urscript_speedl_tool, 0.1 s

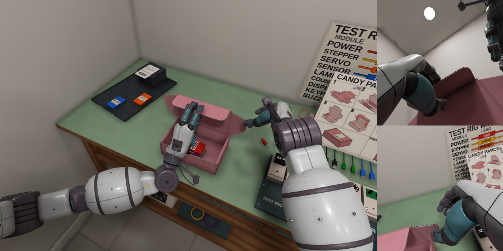R 228 529 543, -45 71 54, 76 0 64, 46, tips 22 25 153, 30 92 155, 6 91 154. L 40 552 586, 44 -9 90, 4 100 8, 31, tips 21 -35 153, 29 -87 154, 6 -87 154. Base. Camera 1558, 1 72 69, 100 -1 0

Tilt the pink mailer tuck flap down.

speedl(in_tool([0.000, 0.000, 0.000, 0.00, 0.00, 0.00]), a=5) # right
rq_move(157) # right
set_thumb([0.000, 0.000, 0.000]) # right
set_index([0.000, 0.000, 0.000]) # right
set_middle([0.000, 0.000, 0.000]) # right
speedl(in_tool([0.000, 0.000, 0.000, 0.00, 0.00, 0.00]), a=5) # left
rq_move(193) # left
set_thumb([0.000, 0.000, 0.000]) # left
set_index([0.002, 0.012, 0.001]) # left
set_middle([0.000, 0.020, 0.001]) # left
set_base([0.000, 0.000, 0.00])
